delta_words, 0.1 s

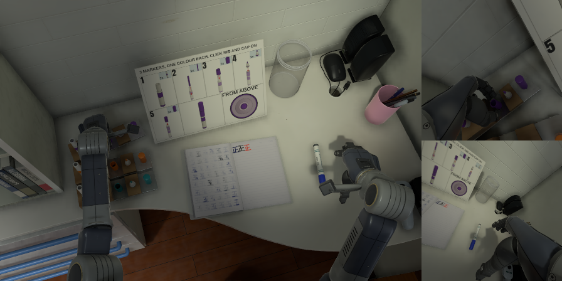R 328 926 300, 0 100 0, 7 0 100, 96, tips 15 -12 123, 21 106 124, 4 106 125, -13 107 122, -28 104 102. L -296 1098 471, 0 100 0, 36 0 -93, 29, tips 15 -25 125, 23 -69 126, 6 -69 125, -9 -40 66, -22 -40 59. Base. Camera 1132, 1 92 39, 100 -1 0

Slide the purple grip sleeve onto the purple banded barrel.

R right 0 L right 0 close 10t500494500i500505500m500505500r500500500l500500499 B500500500
